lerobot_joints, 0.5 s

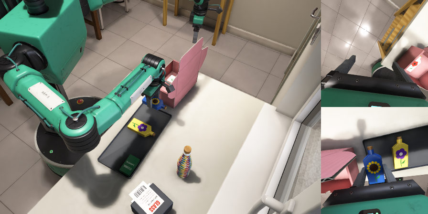R joints 95 32 -95 106 93 -87 91, 547 -98 825, 0 0 -100, -31 -95 0, 49. L joints 94 49 -86 83 92 -97 34, 666 351 886, -1 0 -100, 0 -100 0, 110. Torso joints 466. Base. Camera 724 -765 1651, -13 61 -78, 97 23 2
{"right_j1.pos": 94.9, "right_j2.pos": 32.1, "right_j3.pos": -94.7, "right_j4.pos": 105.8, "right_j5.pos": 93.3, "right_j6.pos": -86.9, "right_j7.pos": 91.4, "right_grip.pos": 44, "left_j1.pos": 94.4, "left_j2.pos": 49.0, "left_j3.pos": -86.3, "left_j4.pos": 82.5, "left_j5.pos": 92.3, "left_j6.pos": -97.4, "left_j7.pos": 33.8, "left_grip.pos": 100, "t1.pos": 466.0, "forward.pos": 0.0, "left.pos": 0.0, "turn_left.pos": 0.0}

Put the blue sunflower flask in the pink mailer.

{"right_j1.pos": 96.7, "right_j2.pos": 14.3, "right_j3.pos": -93.5, "right_j4.pos": 89.9, "right_j5.pos": 96.0, "right_j6.pos": -88.3, "right_j7.pos": 96.8, "right_grip.pos": 30, "left_j1.pos": 94.4, "left_j2.pos": 49.0, "left_j3.pos": -86.3, "left_j4.pos": 82.6, "left_j5.pos": 92.3, "left_j6.pos": -97.4, "left_j7.pos": 33.9, "left_grip.pos": 100, "t1.pos": 466.0, "forward.pos": 0.0, "left.pos": -0.1, "turn_left.pos": 0.0}
